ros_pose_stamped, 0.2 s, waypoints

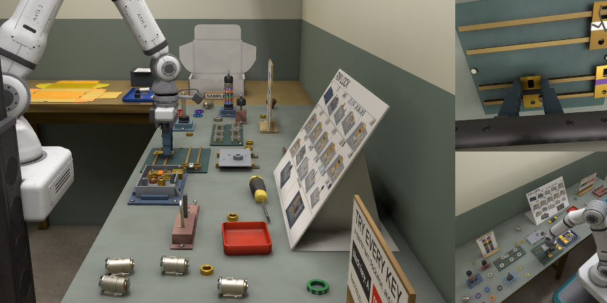R 196 -370 29, 0 0 -100, -100 5 0, 27. Base. Camera -1219 -508 452, 96 -2 -29, -2 -100 0
pose: {position: {x: 0.1960, y: -0.3699, z: 0.0286}, orientation: {x: -0.690, y: 0.724, z: 0.001, w: 0.001}}
gripper: {position: 0.0270}
base: {forward: 0.0000, left: 0.0000, turn_left: 0.000}

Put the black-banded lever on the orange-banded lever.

pose: {position: {x: 0.1770, y: -0.3709, z: 0.0544}, orientation: {x: -0.690, y: 0.724, z: 0.000, w: 0.001}}
gripper: {position: 0.0000}
